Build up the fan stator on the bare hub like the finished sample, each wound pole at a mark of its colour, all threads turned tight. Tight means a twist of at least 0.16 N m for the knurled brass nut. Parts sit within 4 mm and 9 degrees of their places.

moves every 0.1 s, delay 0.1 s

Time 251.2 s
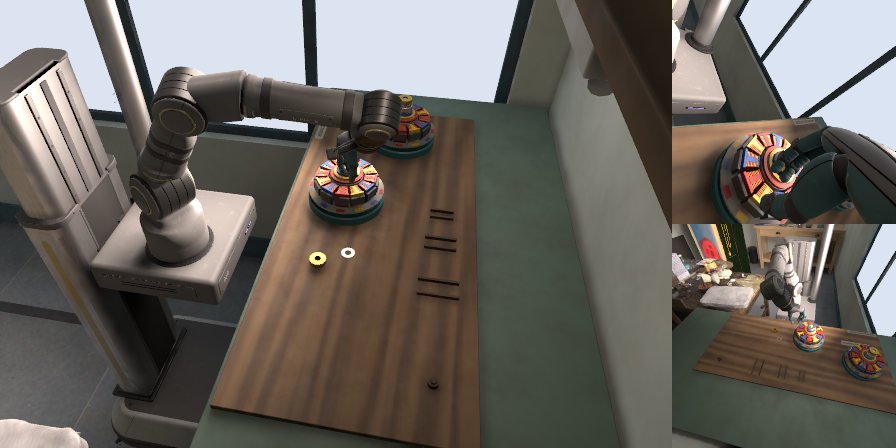C544 R508647441500600500469500595022t512522605i520557605m506556605e441599424

Rt501472499i496527498m500485465
Rt500479497i494518496m500494471
Rm501498486
Rm500499495
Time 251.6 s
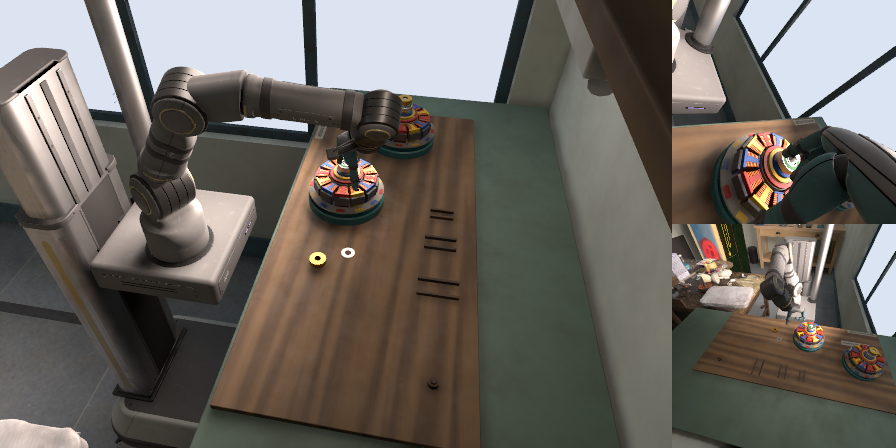C544 R508647441500600500469500595054t513495605i516586605m505537569e441599424

Ri499502499m500500497
hold
R500501499t500505501i500498500
R501506494500498500500t500509499i500494500
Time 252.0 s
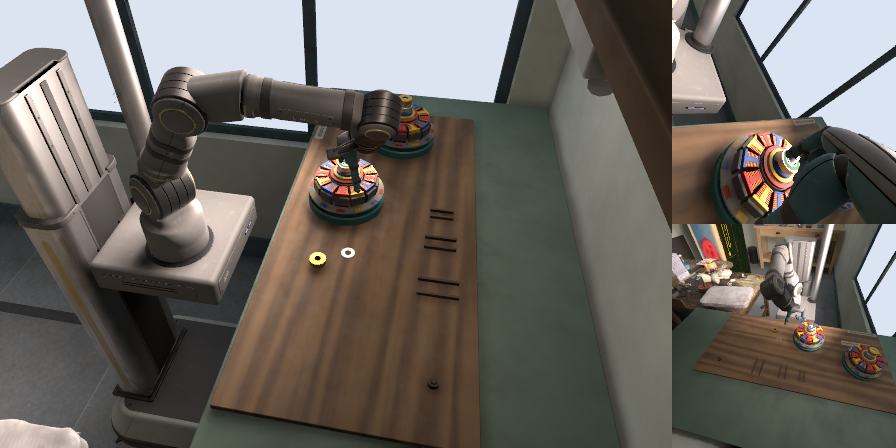C544 R508647441500600500469500595059t513490603i513586605m505537563e441599424

R501513487500497500500t500513494i500489492
R501526478500495500500t500513488i500490490
R501537470500495501500t500511488i500490487
R500544466500494501500t500511492i500491492
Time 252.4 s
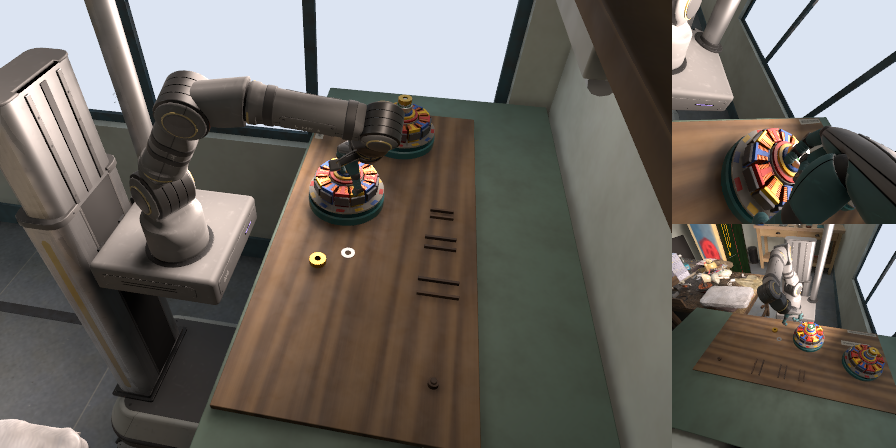C544 R508652437500600500466500594036t513506596i513573598m505537563e443600423

R500546465500494501500t500502499i500499500
R500543468500494500500t500498500i500501499
R500539471500494500500t500502499i500498499
R500530478t500502498i500498497
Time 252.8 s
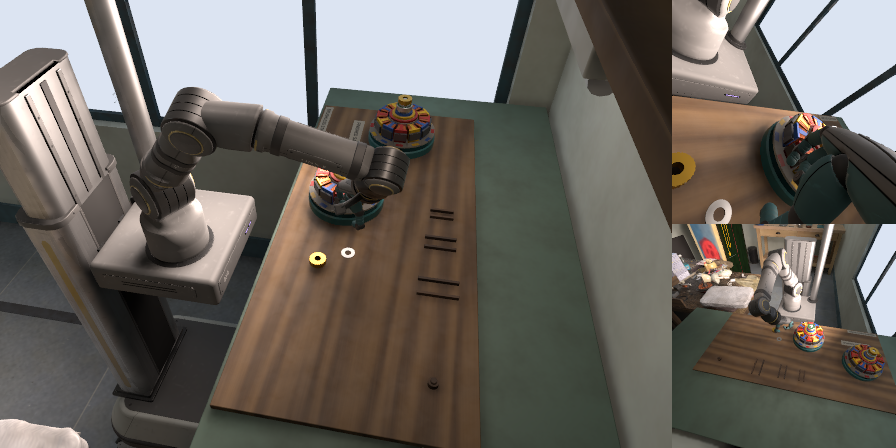C544 R508666426499600500460499592030t513510592i513569593m505537563e446604417

R500522485499497500500t500503499i500497499
R501515491t500502499
R500512495t500506499i501494499m500500498
R500509496t500502500i500499500m501500500
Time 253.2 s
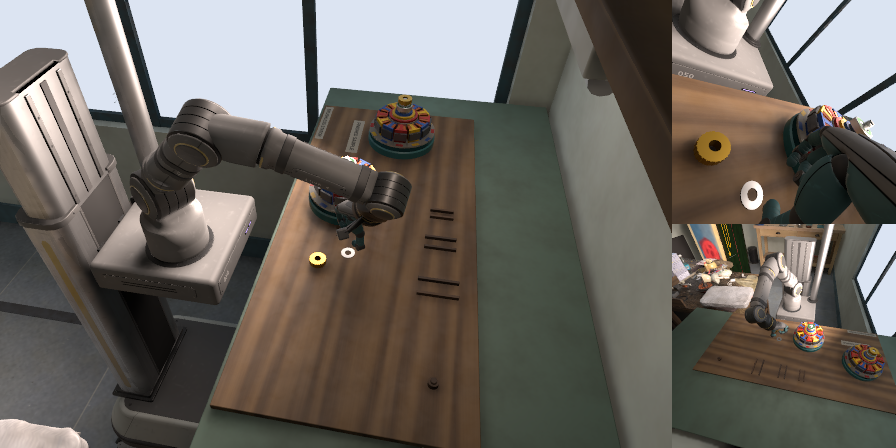C544 R508673421499600500457500590025t513513591i513566592m505537563e449607414

R500507497500499500500t501504499i501495499m500500499
Rt501499500i500501500m500500501
Rt500499500
hold
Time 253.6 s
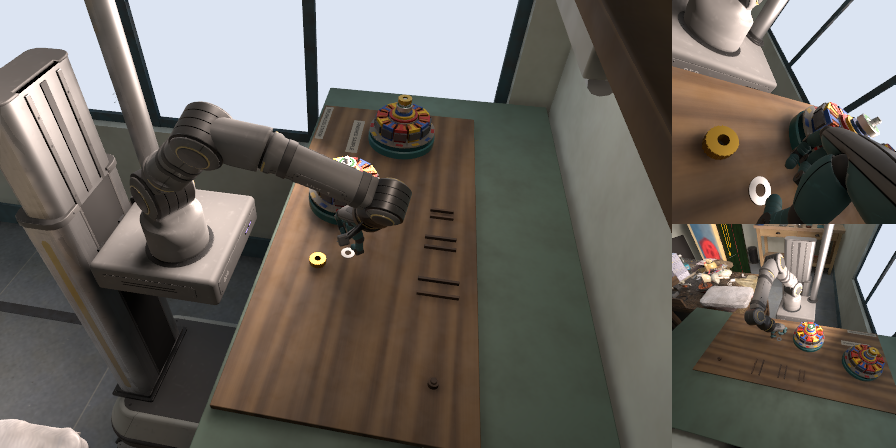C544 R508676420499600500456500590020t514516590i514562591m505537562e449608413

hold
R500509500
R501518500
R501524500
R501524500500500499500t500502500i500498500
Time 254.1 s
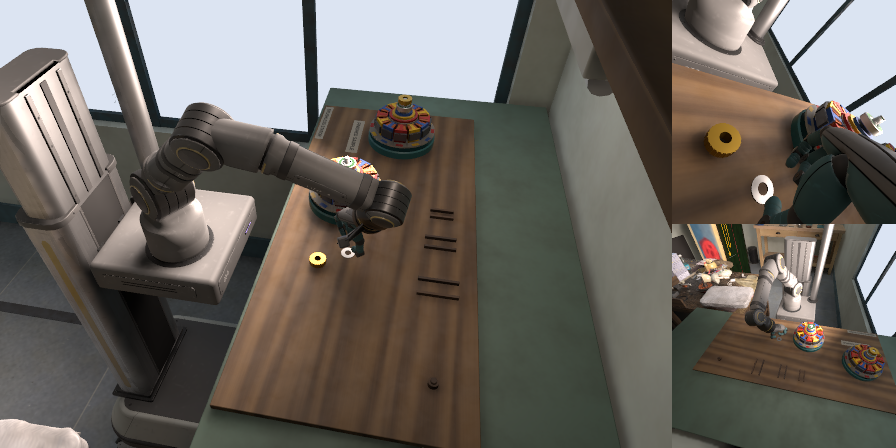C544 R508678420499600500456500590022t513515590i514564591m505537563e450609413

R500517500t501504500i501495500
R500509500
Rt500504500i500496500
Rt500503500i500496501
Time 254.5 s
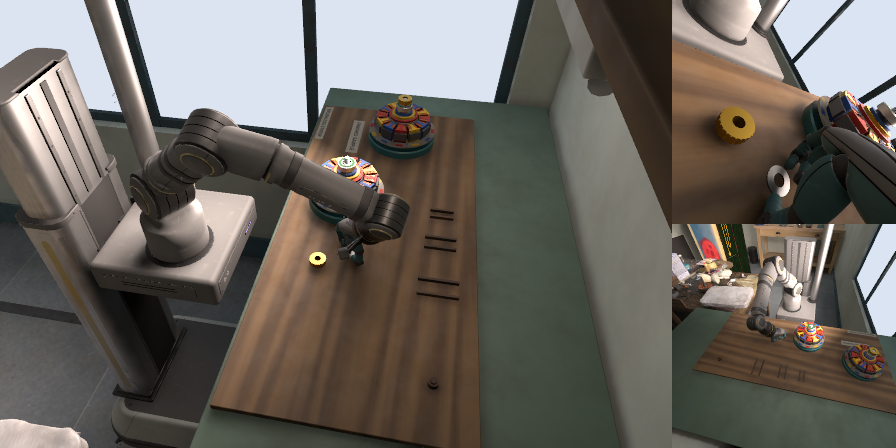C544 R509684420500600500456500590018t514518590i514560591m505537563e451610412

Ri500496501
Rt500502500i500496501
Rt501502500i501495500
Rt501503500i501495500
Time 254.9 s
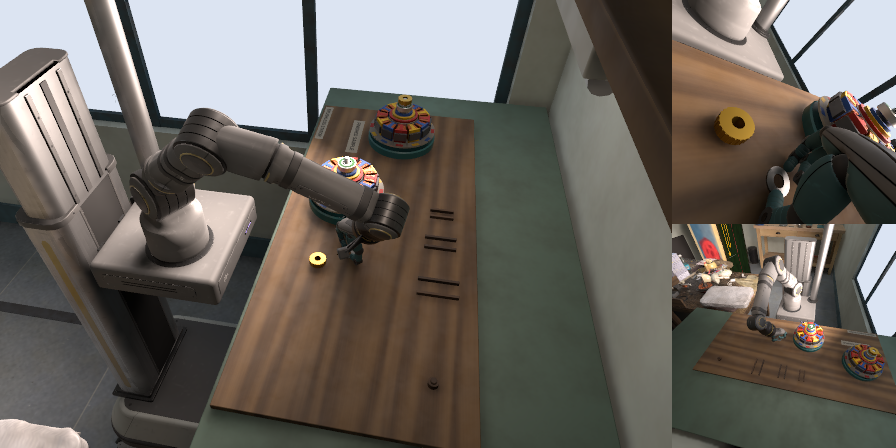C544 R509684421500600500456500590013t514521590i514557592m505537563e451610412

Rt500500499i500498499
Rt500503498i500496498m500500498
Rm500500497
Rt500504499
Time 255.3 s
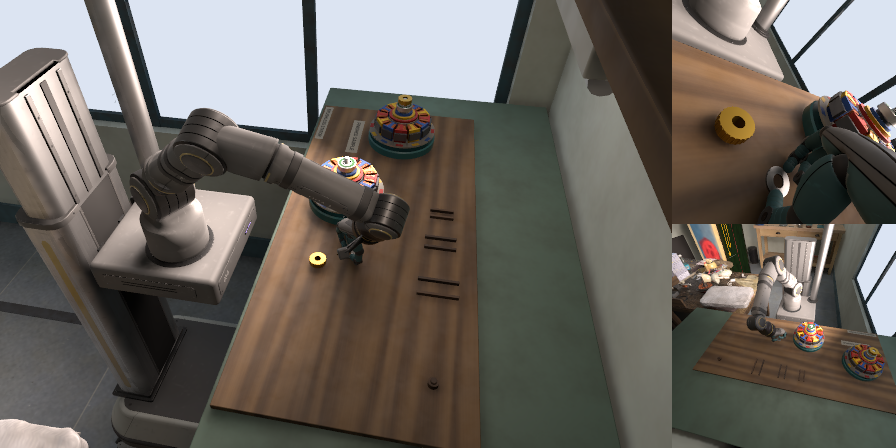C544 R509684420500600500456500590013t514521590i514556591m505537562e451610412

Rt500504499i501495499m500500497
R500498500t500505498
R500488500i501494498m500500497
R500475501
R500456508t500506498i501493497m500500497
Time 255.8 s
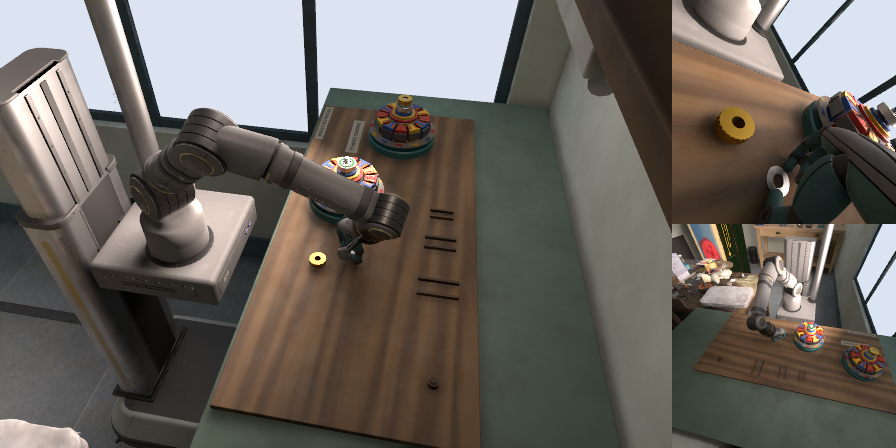C544 R509684420500600500456500590012t514522590i515556592m505537558e451610412

R500443518
R500441536
R500447552m500500498
R499456565
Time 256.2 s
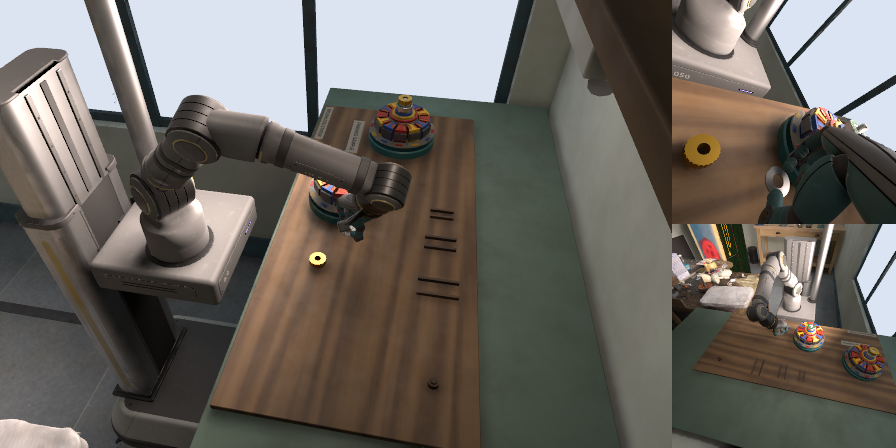C544 R509668425500600499456501590012t514522591i514556592m505537555e448606416

R499462571
R498466572m500501499
R499470569
R499483553
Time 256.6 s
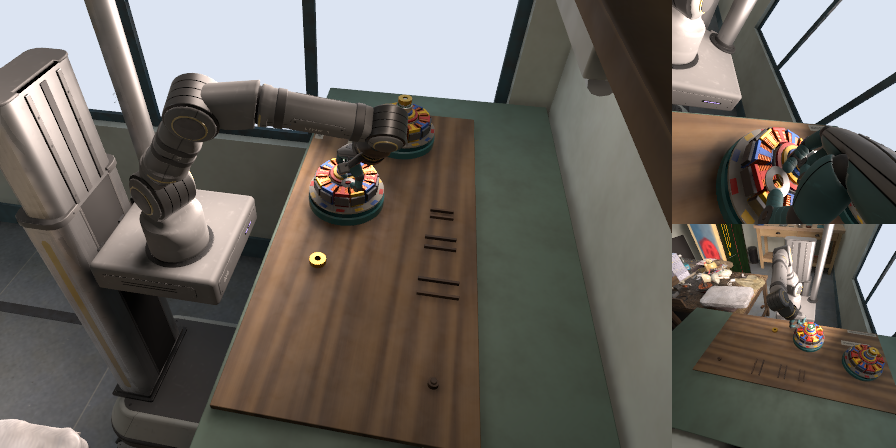C544 R508655446500600499456501590012t514522591i514556592m505537553e445601424

R499497536
R500505518
hold
R500502502
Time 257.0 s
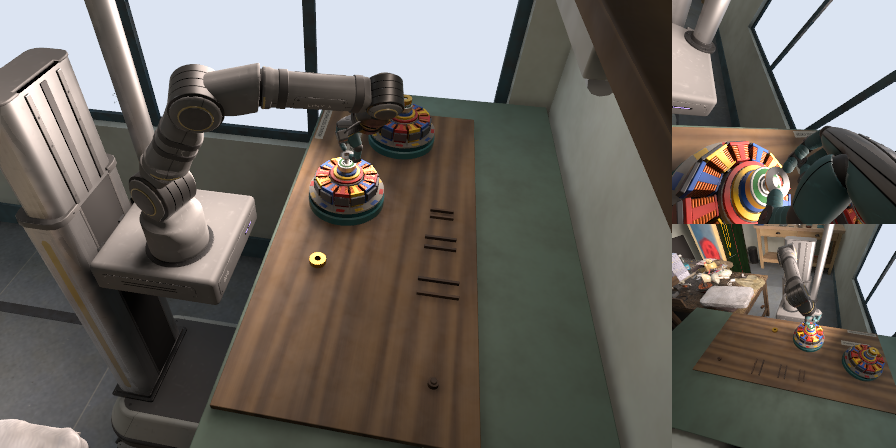C544 R508652461500600499456501590013t514522591i514556592m505538553e445600428

hold
hold
R500500499
R501501499500500502500
R501502499498500506500
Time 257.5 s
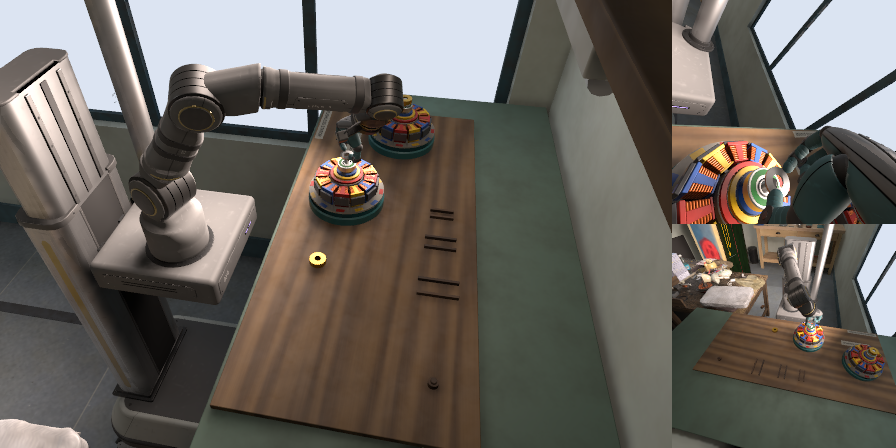C544 R508652461500600500456500590013t514522591i514556592m505538553e445600428

R502503499497500508500
R502503499
R501503499
R500502499
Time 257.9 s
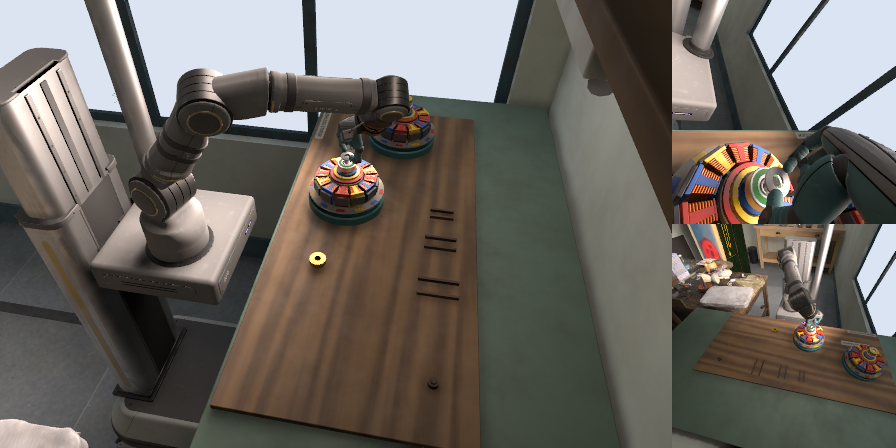C544 R508653461494600497456500590013t514522591i514556592m505538553e449602428

R499502499
R500502499
R500502499
R500502499
